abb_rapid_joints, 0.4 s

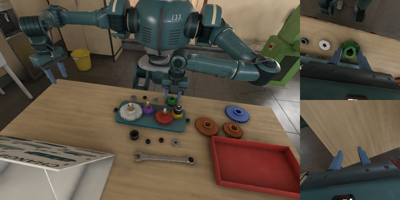R joints 88 85 -78 114 -86 99 -47, 365 -410 121, -1 0 -100, 97 -25 -1, 46. L joints 76 35 -88 131 -102 93 -85, 298 93 22, 0 0 -100, 1 100 0, 46. Torso joints 356. Base. Camera 822 56 502, -71 -10 -69, -16 99 3
T_ROB_R: MoveAbsJ [87.7,84.9,-78.4,113.5,-86.3,98.9,-46.7], vmax, fine, tool0;
T_ROB_R: g_MoveTo 45.9;
T_ROB_L: MoveAbsJ [76.4,35.4,-88.0,131.2,-102.0,93.1,-85.0], vmax, fine, tool0;
T_ROB_L: g_MoveTo 46.1;
Set_torso [355.5];
Set_base [0.0,0.0,0.0];

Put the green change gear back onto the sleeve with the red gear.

T_ROB_L: MoveAbsJ [76.4,35.2,-88.0,131.0,-102.1,93.0,-85.1], vmax, fine, tool0;
T_ROB_L: g_MoveTo 25.1;
Set_base [-0.2,0.1,0.0];
